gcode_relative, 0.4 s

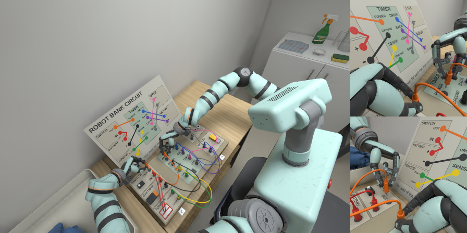R 512 219 931, -32 60 -73, 88 48 0, 2, tips 13 28 104, 14 48 105, 5 37 55. L 536 316 934, -38 -57 -73, -83 55 0, 2, tips 14 -28 104, 14 -48 105, 5 -38 53. Base. Camera 221 390 1568, 48 -43 -77, -74 -67 -9

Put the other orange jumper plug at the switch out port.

T1 G91 G1 X-0.5 Y-1.5 Z-0.3 A0.0 B0.0 C0.0 S0.0
T2 G91 G1 X-0.7 Y-1.6 Z0.7 A0.0 B0.0 C0.0 S0.6
